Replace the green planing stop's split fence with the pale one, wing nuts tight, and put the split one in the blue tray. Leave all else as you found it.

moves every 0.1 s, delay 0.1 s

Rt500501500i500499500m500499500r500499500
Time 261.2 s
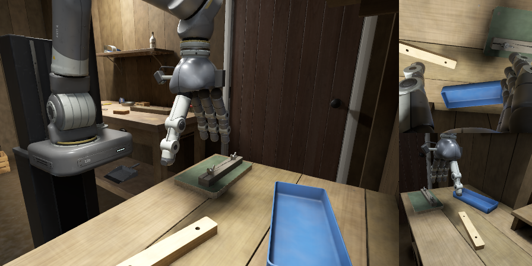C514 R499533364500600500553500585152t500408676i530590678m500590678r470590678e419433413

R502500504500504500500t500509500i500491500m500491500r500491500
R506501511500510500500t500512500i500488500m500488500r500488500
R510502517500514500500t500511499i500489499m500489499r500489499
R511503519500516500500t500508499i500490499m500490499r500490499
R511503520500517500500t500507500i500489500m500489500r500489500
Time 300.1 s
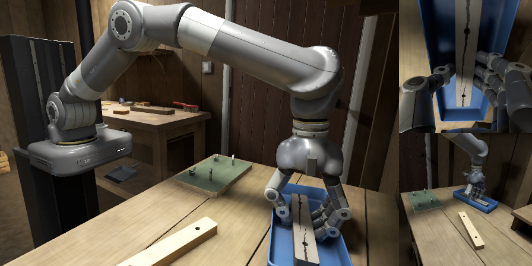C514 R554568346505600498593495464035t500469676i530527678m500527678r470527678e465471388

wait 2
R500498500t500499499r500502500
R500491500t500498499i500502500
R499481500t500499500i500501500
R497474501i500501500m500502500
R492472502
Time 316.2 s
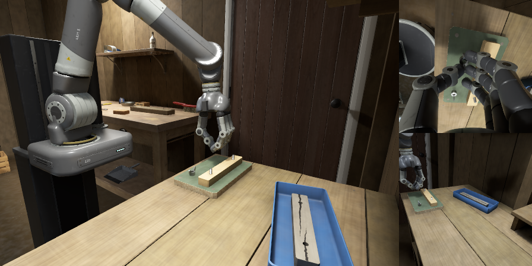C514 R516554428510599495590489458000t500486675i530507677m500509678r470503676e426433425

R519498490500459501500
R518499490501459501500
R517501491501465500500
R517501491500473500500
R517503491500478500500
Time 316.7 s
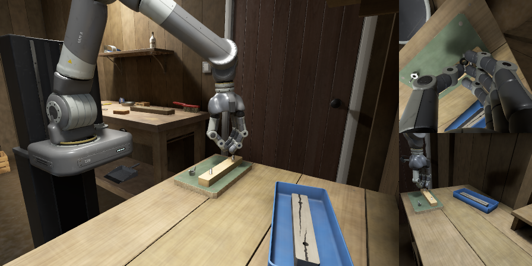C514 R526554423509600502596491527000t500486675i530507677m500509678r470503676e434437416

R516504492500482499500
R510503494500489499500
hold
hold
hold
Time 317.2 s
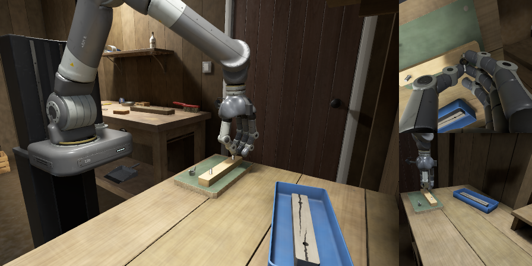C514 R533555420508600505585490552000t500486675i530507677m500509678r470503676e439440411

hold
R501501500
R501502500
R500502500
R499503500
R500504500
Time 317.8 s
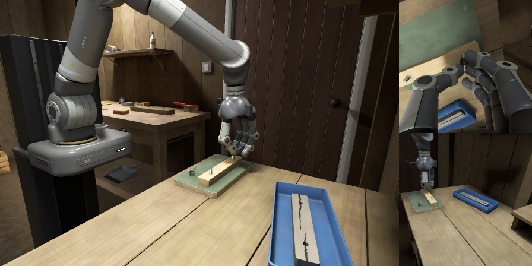C514 R533556420509600505585490552000t500486675i530507677m500509678r470503676e440441411

R500505500
R500505499
R500505500
R500503500
Rt500507498m500492497
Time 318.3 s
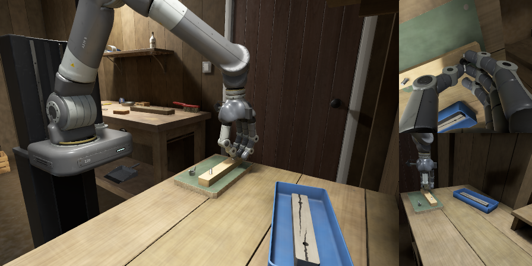C514 R533558420509600505585490551000t500486675i530507677m500509678r470503676e441441411

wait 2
Rt500503499i500499500m500496499
Rt500500499i500499500m500499500
Rt500498500i500501500m500501500r500502500
Rt500497499i500503499m500503499r500503500
Rt500496499i500504499m500504499r500505500
Rt500491500i500512500m500510500r500513501
Rt500485501i500518501m500516500r500519501
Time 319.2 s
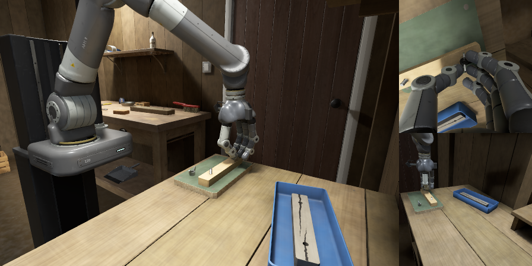C514 R533559420509600505585490552004t500484675i530508677m500511678r470505676e441441411

Rt500489501r500518501
Rm500508500r500512501
hold
hold
Ri500501500
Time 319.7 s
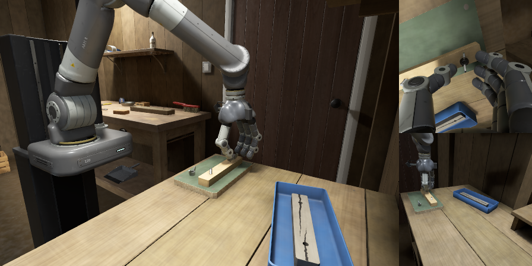C514 R533559420509600505585490552033t500471676i530527678m500527678r470527678e441441411

R498500505499500503500
R495499514496500508500
R496499520495500508500
R500500521
R505500518
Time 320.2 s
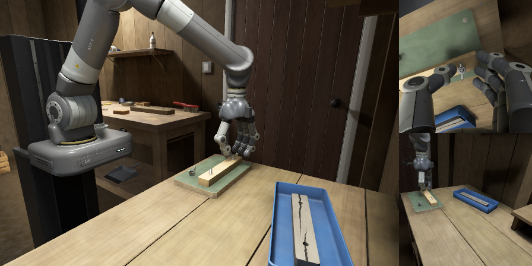C514 R531558426500600500586500552033t500471676i530528678m500527678r470527678e444443414

R512501516
R519501511
R523500501
R520500487
R513501475t500503499
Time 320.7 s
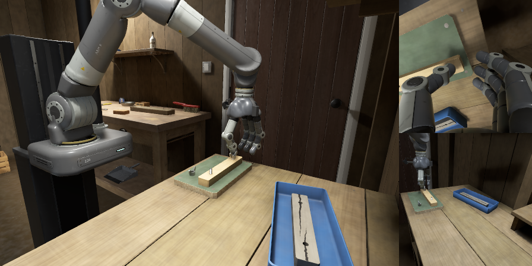C514 R539559432499600500586501551035t500469676i530528678m500527678r470527678e451446416

R500501473t500501500
R487500479
R478500490
R476500503t500496501
R482501515t500495501
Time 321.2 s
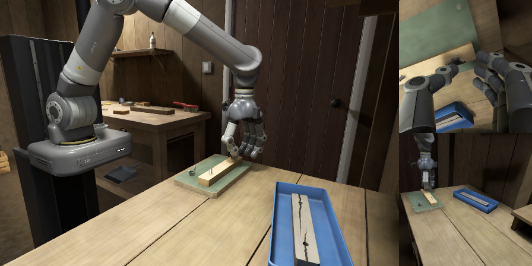C514 R535559422500600500586500552030t500474675i530528678m500527678r470527678e448445412

R493501524t500495501
R506501523t500497501
R517500516
R522500504
R522501491t500505499
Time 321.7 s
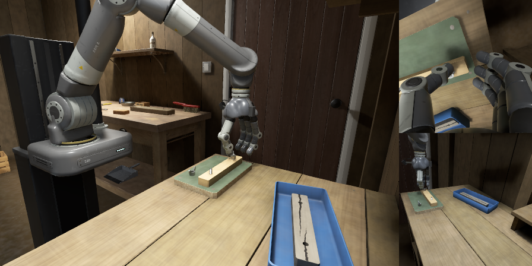C514 R536559432499600500586501551039t500465677i530528678m500527678r470527678e449445416

R515502478t500505499
R506502468t500506499
R491502473
R479501486
R477500502t500496501
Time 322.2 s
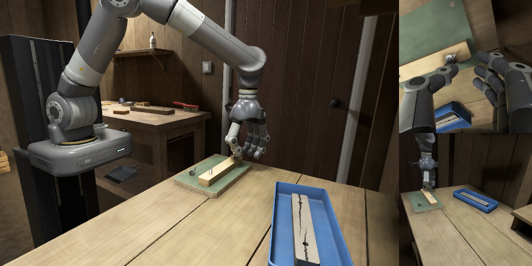C514 R538559422500600500586500551029t500475675i530528678m500527678r470527678e451447413

R480500514t500495502
R490501522
R503501525t500497501
R515501518
R523500507
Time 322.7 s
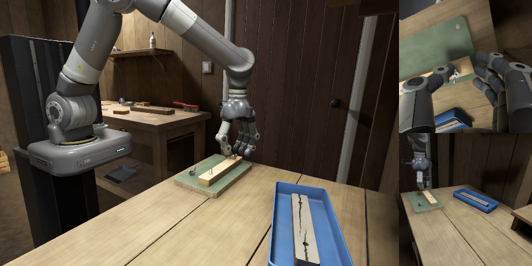C514 R533559429500600500586500552037t500468677i530528678m500527678r470527678e447444415

R523500493t500503499
R517501480t500504499
R508501470t500504499
R492501473t500501500
R481501484
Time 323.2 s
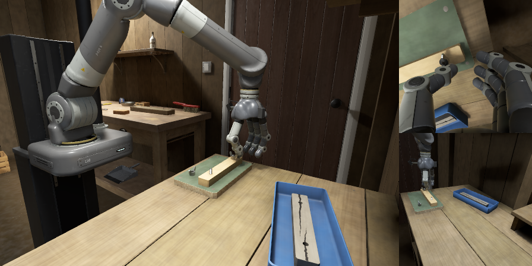C514 R541559425499600500586501551031t500473675i530528678m500527678r470527678e453448414

R476501498t500496501
R480501511
R488500522t500495501
R500500524
R513500520t500499500
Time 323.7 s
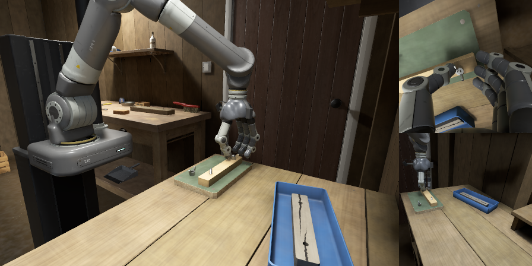C514 R532559428500600500586500552036t500468676i530528678m500527678r470527678e446443414

R521501509
R524501496t500503499
R519501483t500505499
R510501471t500506499
R496502471
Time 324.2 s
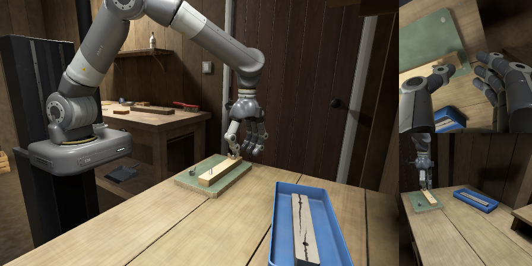C514 R541559429499600500586501551034t500470675i530528678m500527678r470527678e453448415

R484501480
R483500491
R491500496t500496501
Rt500495501
Rt500495501
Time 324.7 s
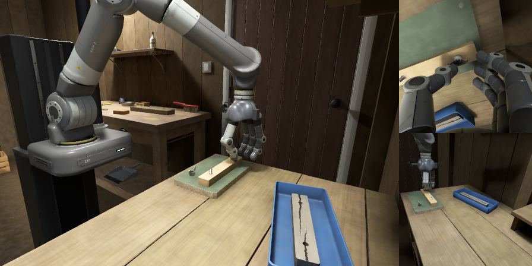C514 R536560421500600500586500552031t500473675i530528678m500527678r470527678e448445412

Rt500496501
hold
Rt500497501
R498500501500501500500t500503501i500495500m500495500r500496500
R493500503500505500500t500504500
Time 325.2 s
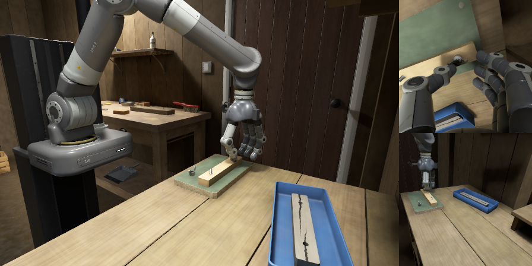C514 R536560421500600500586500552034t500470676i530528678m500527678r470527678e448445412

R489500504500510500500t500505500m500495500r500496500
R489501504501517498500t500506500i500496500m500496500r500496500
R490501503501524497500t500503499i500499500m500499500r500499500
R492500502501531497500t500504498i500499499m500499499
R495500502500536497500t500506498i500497499m500496499r500498499e492495506
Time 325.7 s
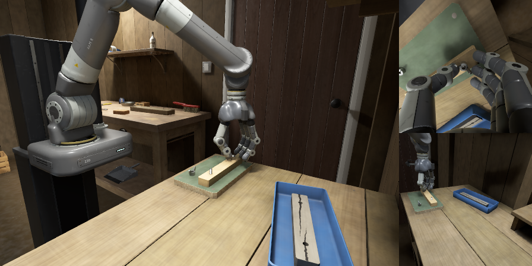C514 R531560423503600500597497523023t500476676i530522678m500522678r470522678e444442415

R498500500500539498500r500497499e496497507
R500500500500540499500t500505499i500497500
R500500500500540500500t500505499i500498500m500497499r500498500
R500499500500540500500t500505499i500497500m500496499r500497500
R501499500500540500500t500506498m500496499r500497500
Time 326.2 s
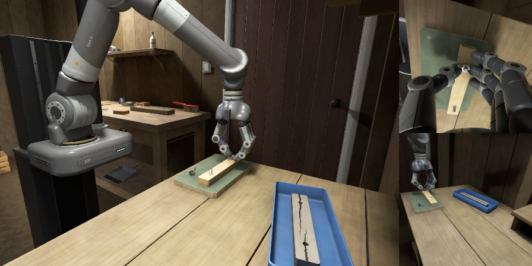C514 R530560423504600497587495450015t500481674i530518677m500519677r470519677e442441420

R501500500499540500500t500507498i500497500m500495499r500497500
R501500499499539500500t500508497i500497499m500495499r500497499
R501499499500538499500t500505499i500499500r500499500
R501500499500535499500t500503499i500501500m500497499r500501500
R501500499499532500500t500501500i500502501r500502501
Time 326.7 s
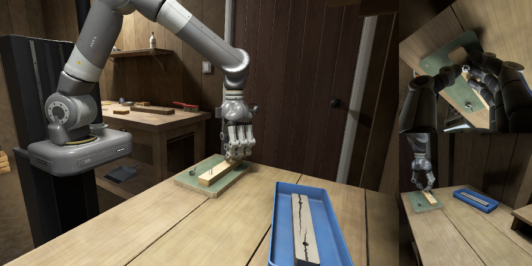C514 R530560423501600495530495405015t500481675i530515677m500519678r470516677e444441425

R501500499500528500500t500501500i500502501m500498500r500502501
R501500498500523500500i500502501r500502501
R501500498500517500500t500501500
R501500499499512500500t500501500i500502500m500498499r500502500
Rt500501500m500499499
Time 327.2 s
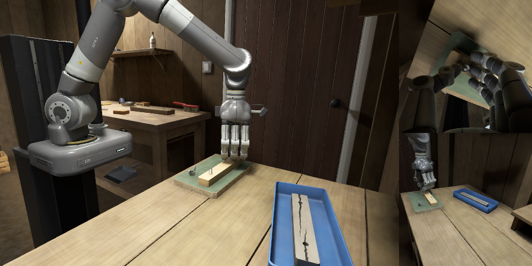C514 R530560423499600495489495401017t500479676i530517678m500519678r470518678e445442427

R501501498500502500500t500500499
hold
hold
R501500499500486500500t500501500m500499500
R501498499500471500500m500500501
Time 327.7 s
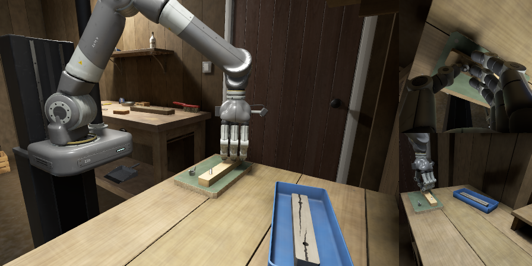C514 R530560423499600495489495401018t500478675i530519678m500519678r470519678e445442428

R500493499500470500500t500499500i500501500m500501500r500501500
R499487499500477500500t500497500i500503500m500503500r500503500
R497483498500487500500t500494500i500506500m500506499r500506500
R492483496500495500500t500493500i500508500m500507500r500507500
R484489491499492500500
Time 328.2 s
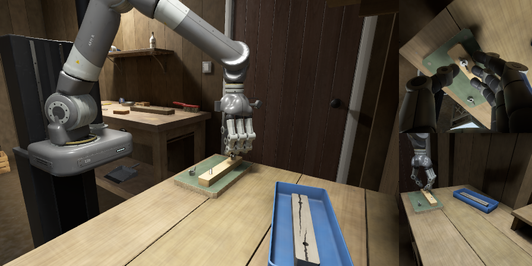C514 R529554422502600495530494405025t500475675i530523678m500523678r470523678e441440425

R474496485499485500500
R464499478499480500500
R456499473498478499500m500501500
R453499472498477499500
R454500473498477499500
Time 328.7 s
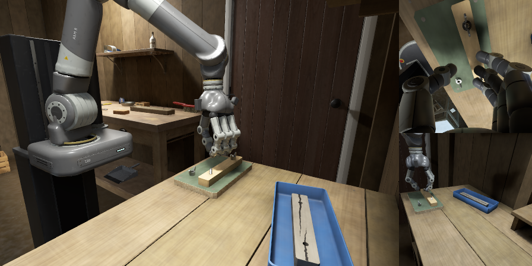C514 R511552411506600493559491420033t500471675i530527678m500527678r470527678e425433424

R461501477499479500500
R470503482499482500500
R481510488499490500500
R489515493
R496511497
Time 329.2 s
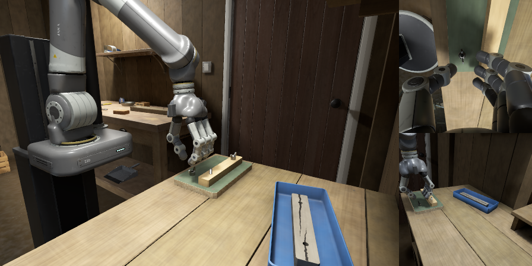C514 R494555401509599493580489442033t500471675i530527678m500527678r470527678e409430426

hold
hold
hold
R500508500500499500500t500503500i500497500m500496500r500497500
R500516500500498500500i500496500m500495500r500496500
